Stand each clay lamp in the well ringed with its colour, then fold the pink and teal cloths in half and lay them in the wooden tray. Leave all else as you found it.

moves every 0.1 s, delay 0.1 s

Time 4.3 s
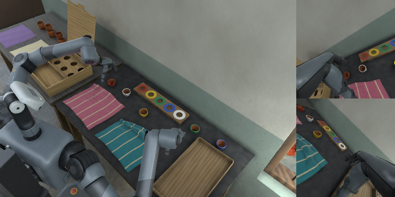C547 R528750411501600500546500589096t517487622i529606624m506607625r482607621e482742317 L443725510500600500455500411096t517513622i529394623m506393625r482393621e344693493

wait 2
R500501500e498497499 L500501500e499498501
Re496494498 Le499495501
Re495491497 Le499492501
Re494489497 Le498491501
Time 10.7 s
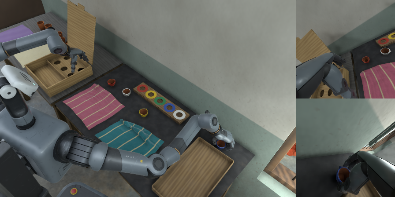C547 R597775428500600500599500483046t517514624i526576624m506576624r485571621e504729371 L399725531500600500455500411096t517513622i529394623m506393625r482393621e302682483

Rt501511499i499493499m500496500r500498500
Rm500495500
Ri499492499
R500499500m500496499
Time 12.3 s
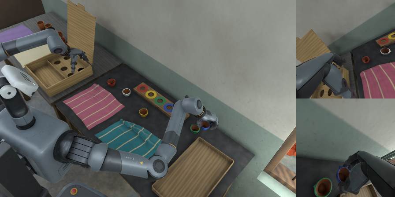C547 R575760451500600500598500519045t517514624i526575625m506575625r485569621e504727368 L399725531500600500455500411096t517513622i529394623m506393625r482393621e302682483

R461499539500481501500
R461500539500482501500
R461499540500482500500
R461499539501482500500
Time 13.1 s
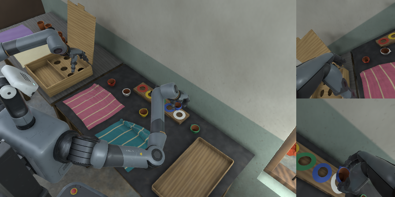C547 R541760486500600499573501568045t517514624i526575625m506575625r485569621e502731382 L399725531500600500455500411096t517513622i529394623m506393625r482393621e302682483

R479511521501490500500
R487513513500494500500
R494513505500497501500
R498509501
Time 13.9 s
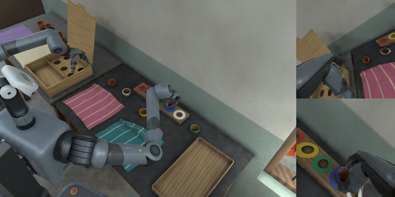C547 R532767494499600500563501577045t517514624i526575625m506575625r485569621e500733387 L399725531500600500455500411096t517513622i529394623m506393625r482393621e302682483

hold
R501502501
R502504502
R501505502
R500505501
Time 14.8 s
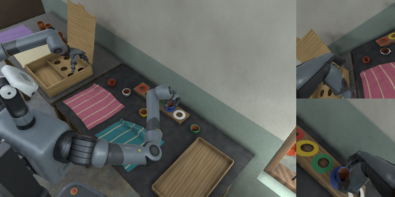C547 R533771495499600500564501577045t517514624i526575625m506575625r485569621e499734388 L398725531500600500455500411096t517513622i529394623m506393625r482393621e302682483

R500505500
R500505500
R500505500
R500499500
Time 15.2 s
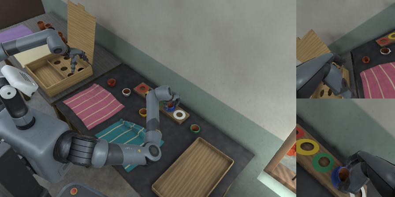C547 R533772495500600500564500577045t517514624i526575625m506575624r485569621e499735388 L398725531500600500455500411096t517513622i529394623m506393625r482393621e302682483

hold
R500500500
hold
hold
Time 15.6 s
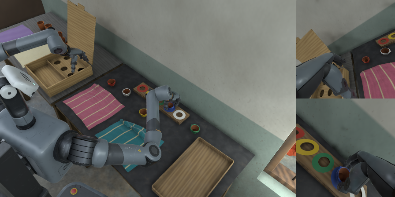C547 R533772495499600500564501577045t517514624i526575625m506575624r485569621e499735388 L399726531500600500455500411096t517513622i529394623m506393625r482393621e302682483

hold
Rt501507500i500496500m500498500
Rt500501500i500499500m500499500
Rt500499500i500501500m500501500r500501500
Rt500499500i500501500m500502500r500502500
Rt500498500i500502500m500502500r500503500
Rt500498500i500503500m500503500r500503500
Rt500495500i501506500m500506500r499508500
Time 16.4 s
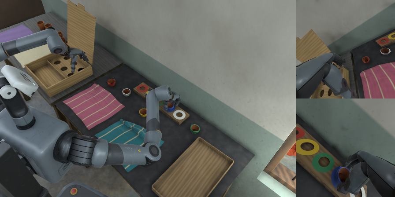C547 R533772495499600500564501577049t517512624i526577625m506577625r485571621e499735388 L398725531500600500455500411096t517513622i529394623m506393625r482393621e302682483

Rt500498500r499512500
Rm500504500
Rt500501500
R500497500t500497500i500505500m500505500r500505500
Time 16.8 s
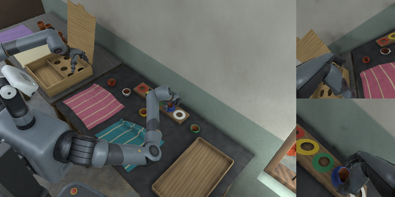C547 R533772495499600500564501577058t516509624i527583625m506583625r484582621e499735388 L399725531500600500455500411096t517513622i529394623m506393625r482393621e302682483

R500490500t500491500i501510500m500510500r499510500
R501481498t500490500i501510500m500510500r499510500
R504476494500499499500
R509475489
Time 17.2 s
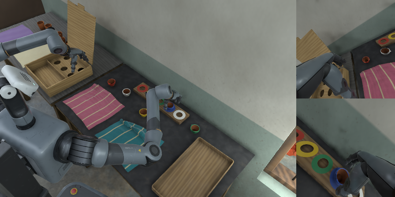C547 R533768494499600500564501577074t516502624i528592625m506592625r483592621e500733387 L399726531500600500455500411096t517513622i529394623m506393625r482393621e302682483

R517479480500497500500
R524485471500495501500
R530493463500495501500
R533498459500494500500
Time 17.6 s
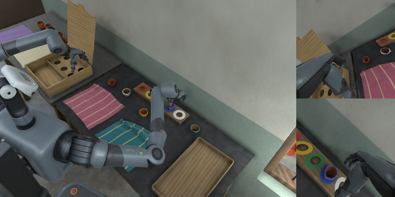C547 R540759486500600500560500580079t516498624i528594625m506594625r483594621e503729380 L398726531500600500455500411096t517513622i529394623m506393625r482393621e302682483

R535499457500494500500
R535500457500494500500
R533502460500494500500
R529504465500495500500
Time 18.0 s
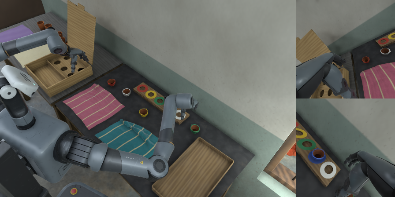C547 R555758467500600500552500585079t516498624i528594625m506594625r483594621e505725366 L399725531500600500455500411096t517513622i529394623m506393625r482393621e302682483

R523508472500497500500
R515511481500498500500
R508513490
R504510496
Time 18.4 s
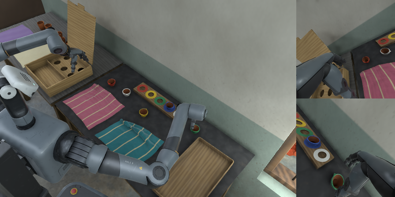C547 R565762455500600501547500588079t516498624i528594625m506594625r483594621e505724359 L399725531500600500455500411096t517513622i529394623m506393625r482393621e302682483

R501506498
hold
R499500500500499499500
hold
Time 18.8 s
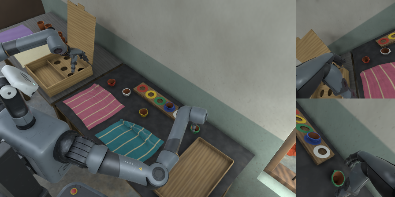C547 R566765454500600500547500588079t516498624i528594625m506594625r483594621e505725358 L399725531500600500455500411096t517513622i529394623m506393625r482393621e302682483

R500499500500500500500
R500501500t500503500i500496500m500496500r500496500
R500506500t500504500m500495500r500495500
R500513500i500495500m500495500r500495500
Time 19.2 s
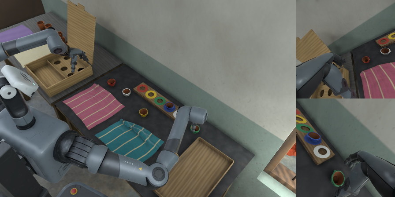C547 R566765454501600500546499589076t516500624i528592625m506592625r483592621e505725358 L398725531500600500455500411096t517513622i529394623m506393625r482393621e302682483

R500518500t500503500
R500520501t500499500i500499500m500500499
R500517500t500504500i500498500m500499500
R500511500t500502500i500499500
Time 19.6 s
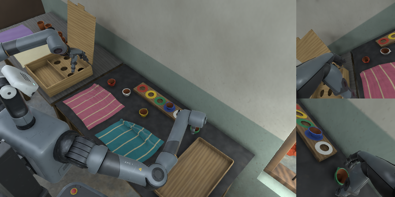C547 R566773454500600500546500589070t516502624i527589625m506589624r484589621e504727359 L399725531500600500455500411096t517513622i529394623m506393625r482393621e302682483

R500505500i500498500
Rt500499500i500501500
Rt500501500i500501500
Rt500503500i500496500m500496500r500496500
Rt500509500i499490500m500490500r501490500
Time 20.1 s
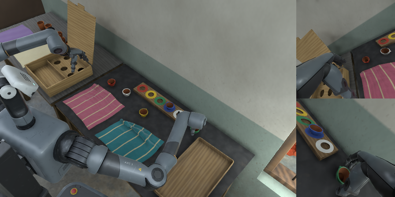C547 R566775454501600500546499589067t517505624i527588625m506588625r484589621e503729359 L399725531500600500455500411096t517513622i529394623m506393625r482393621e302682483

Rt500510500i499488500m500488500r501488500
Rt500510500i499488500m500488500r501488500
Rt500509500i500495500m500495500r500495500
Rt500499500i500499500m500500499r500495500
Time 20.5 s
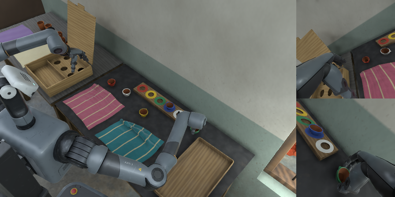C547 R566775454501600500546499589047t516513624i526576625m506576625r485575621e503729359 L399725531500600500455500411096t517513622i529394623m506393625r482393621e302682483

Rt501504499i500498499m500500499
Rt501508499i500495499m500498499r500497500
Rt501510499
Rt501511499i499493499m500495500r500499500
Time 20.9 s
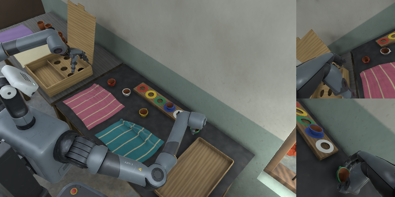C547 R566775454501600500546499589046t517514624i526576625m506577624r485571621e503729359 L399725531500600500455500411096t517513622i529394623m506393625r482393621e302682483

Ri499492499r500497500
hold
hold
R500492500
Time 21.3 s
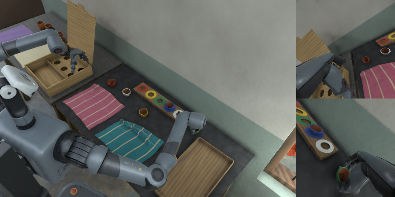C547 R566775454501600500546499589045t517514624i526575625m506576625r485569621e503729359 L399725531500600500455500411096t517513622i529394623m506393625r482393621e302682483

R499484500
R498476503e505488499
R494472507500499500500
R488474514500498500500
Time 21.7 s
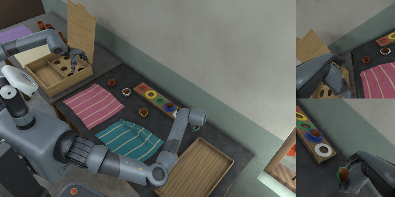C547 R565767455501600500546499589045t517514624i526575625m506576625r486568621e504726358 L399725531500600500455500411096t517513622i529394623m506393625r482393621e302682483

R480480522500497500500
R473488531500496500500
R467495537500494501500
R464498541500494500500
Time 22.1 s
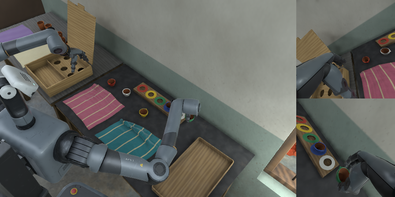C547 R556760466501600500541499591045t517514624i526575625m506576625r486568621e505724363 L399725531500600500455500411096t517513622i529394623m506393625r482393621e302682483

R463499541500494500500
R463499542500494500500
R464499541500494500500
R463499542501494500500
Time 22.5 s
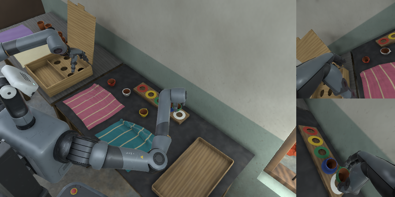C547 R540760484500600500533500594045t517514624i526575625m506576625r486568621e504727375 L399725531500600500455500411096t517513622i529394623m506393625r482393621e302682483

R464499541501494500500
R466502537500495500500
R470505533500496500500
R477509525501497500500
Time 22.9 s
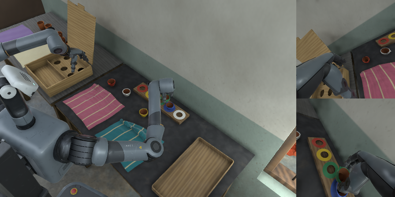C547 R524760502500600500525500597045t517514624i526575625m506576625r486568621e501729390 L398725531500600500455500411096t517513622i529394623m506393625r482393621e302682483

R485512517501497500500
R492514508
R498512503
R500507500
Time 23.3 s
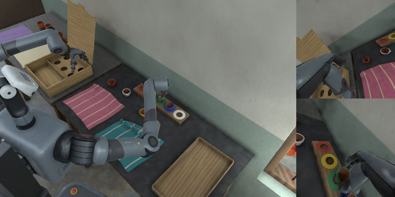C547 R519766508500600500522500598045t517514624i526575625m506576625r486568621e498731397 L398725531500600500455500411096t517513622i529394623m506393625r482393621e302682483

hold
hold
hold
R500500500
R501502500
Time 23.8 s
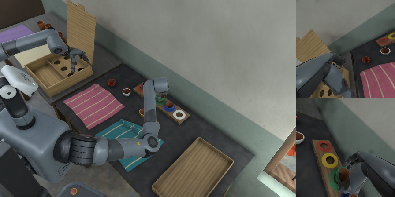C547 R519767509500600501522499598045t517514624i526575625m506576625r486568621e497732397 L398725531500600500455500411096t517513622i529394623m506393625r482393621e302682483

R501504501
R500505501
R500505501
R500505500
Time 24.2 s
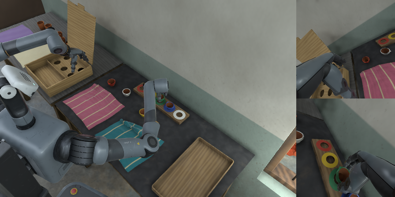C547 R519768509500600501522499598045t517514624i526575625m506576625r486568621e497732397 L399725531500600500455500411096t517513622i529394623m506393625r482393621e302682483

R500505499
R500505499
R500505500
R499505500
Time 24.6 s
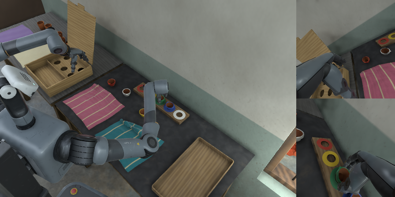C547 R519771509500600501522499598045t517514624i526575625m506576625r486568621e496733397 L399725531500600500455500411096t517513622i529394623m506393625r482393621e302682483

R499505500
R500505500
R500500500
hold
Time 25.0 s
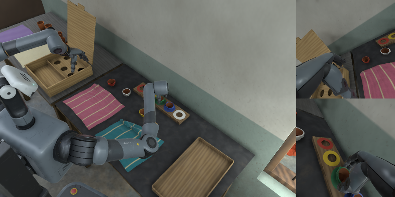C547 R519772509500600501522499598045t516514624i526575625m506575625r486568621e496733397 L398725531500600500455500411096t517513622i529394623m506393625r482393621e302682483

R501500500
hold
hold
hold
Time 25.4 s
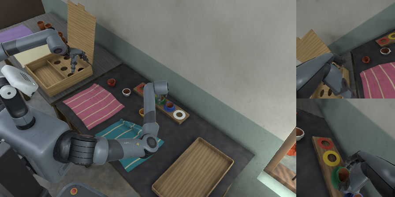C547 R519772509500600501522499598045t516514624i526575625m506575625r486568621e496733397 L398725531500600500455500411096t517513622i529394623m506393625r482393621e302682483

Ri500494499m500496498
Rt500505500i500497500m500498500
Rt500499500i500501500m500500501
Rm500501500r500501500
Rt500498500i500502500m500502500r500502500
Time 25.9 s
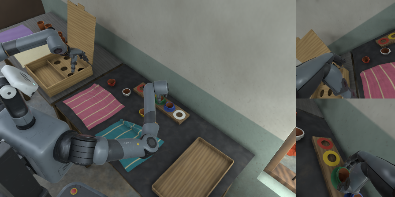C547 R519772509500600501522499598047t516512624i526576625m506576626r486568621e496733397 L398725531500600500455500411096t517513622i529394623m506393625r482393621e302682483

Rt500498500i500502500m500503500r500503500
Rt500497500i500503500m500504500r500504500
Rt500496500i501506500m500507500r499510500
Rt500499500m500505499r499512500
hold
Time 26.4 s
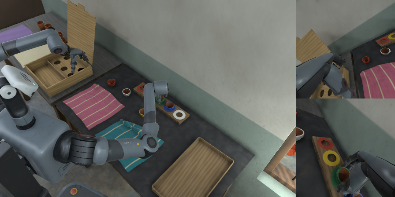C547 R519772509500600501522499598055t516509624i527580625m506581625r485574621e496733397 L399725531500600500455500411096t517513622i529394623m506393625r482393621e302682483

hold
R500497500t501495500i501506500m500506500r499507500
R500492500t501490500i501511500m500511500r499512500
R499485499
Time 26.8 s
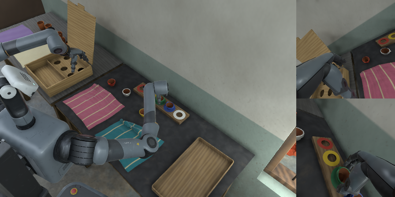C547 R519772509500600501522499598060t516508624i527585625m506585624r484584621e496733397 L399725531500600500455500411096t517513622i529394623m506393625r482393621e302682483

R498478498500499500500
R495476495500496500500
R491477491500493500500
R485483485499490500500
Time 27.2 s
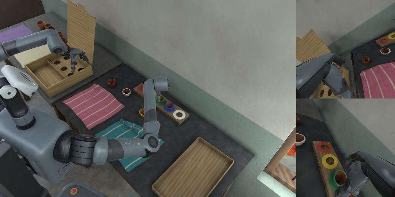C547 R518763508500600501519499598079t517499624i528594625m506595624r483595621e498731396 L398725531500600500455500411096t517513622i529394623m506393625r482393621e302682483

R480491480499486500500
R478497477500484501500
R476499476500483501500
R475500475500482501500
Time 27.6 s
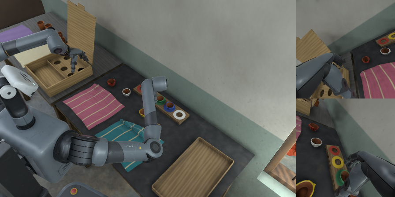C547 R510758500501600501500499600079t517499624i528594625m506595624r483595621e501731389 L398725531500600500455500411096t517513622i529394623m506393625r482393621e302682483

R475501475500482501500
R476502476499483500500
R479505479499485500500
R484509484499488501500
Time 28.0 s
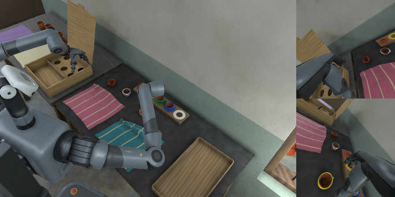C547 R499759489501600501473500596079t517499624i528594625m506595624r483595621e502731380 L399725531500600500455500411096t517513622i529394623m506393625r482393621e302682483

R489512489499492501500
R494511494
R497510497500498500500
R499506499500499500500
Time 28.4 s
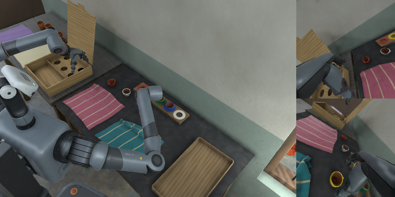C547 R494763484500600500461500592079t517499624i528594625m506595624r483595621e502733376 L399725531500600500455500411096t517513622i529394623m506393625r482393621e302682483

R500503500
hold
hold
R500500500m500499500
